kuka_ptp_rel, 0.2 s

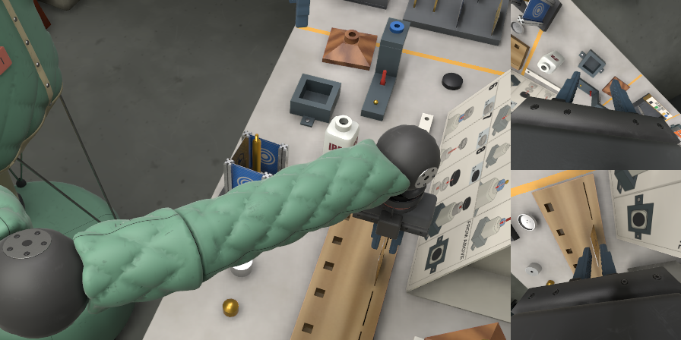R joints 109 32 -110 86 -74 82 -39, 886 -145 896, 0 0 -100, 100 -2 0, 17. L joints 114 50 -92 117 -70 97 -86, 643 185 1041, 0 0 -100, -44 90 0, 56. Torso joints 481. Camera 886 -810 1873, -19 59 -78, 95 31 0

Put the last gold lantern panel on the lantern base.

R: PTP_REL {A1 -0.34, A2 -0.03, A3 -0.19, A4 -0.01, A5 -0.22, A6 -0.40, A7 0.01}
